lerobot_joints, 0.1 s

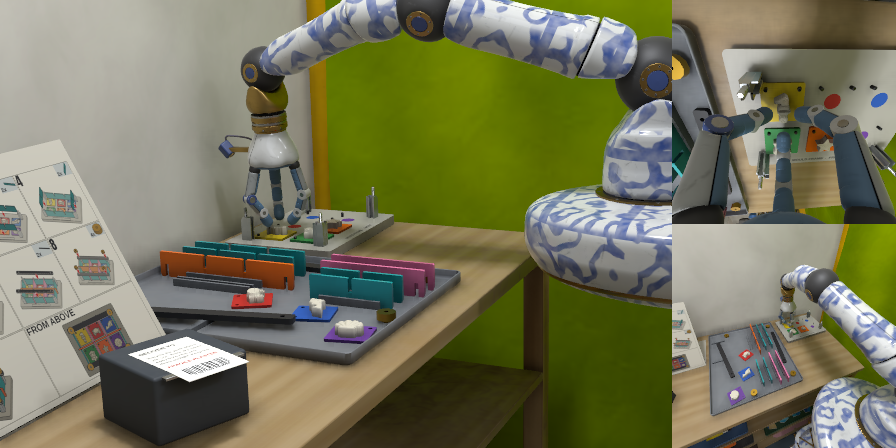R joints -14 67 -29 51 23 68 111, 677 -6 855, -2 -8 -100, -48 -87 8, 30, tips 0 -23 146, 20 11 147, -20 11 147. Torso joints 538. Base. Camera -255 1605 1286, 44 -87 -24, -89 -45 -4
{"j1.pos": -13.6, "j2.pos": 67.3, "j3.pos": -28.5, "j4.pos": 51.2, "j5.pos": 23.2, "j6.pos": 67.7, "j7.pos": 110.6, "grip.pos": 21, "thumb_x.pos": 0.0, "thumb_y.pos": -23.4, "thumb_z.pos": 146.1, "index_x.pos": 19.9, "index_y.pos": 10.9, "index_z.pos": 146.7, "middle_x.pos": -19.8, "middle_y.pos": 10.7, "middle_z.pos": 147.0, "t1.pos": 537.8, "forward.pos": 0.0, "left.pos": 0.0, "turn_left.pos": 0.0}

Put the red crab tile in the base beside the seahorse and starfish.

{"j1.pos": -14.8, "j2.pos": 63.5, "j3.pos": -28.9, "j4.pos": 52.6, "j5.pos": 22.2, "j6.pos": 70.0, "j7.pos": 110.1, "grip.pos": 21, "thumb_x.pos": 0.0, "thumb_y.pos": -23.0, "thumb_z.pos": 146.1, "index_x.pos": 19.5, "index_y.pos": 10.5, "index_z.pos": 146.7, "middle_x.pos": -20.6, "middle_y.pos": 11.6, "middle_z.pos": 147.0, "t1.pos": 537.9, "forward.pos": 0.0, "left.pos": 0.2, "turn_left.pos": 0.0}
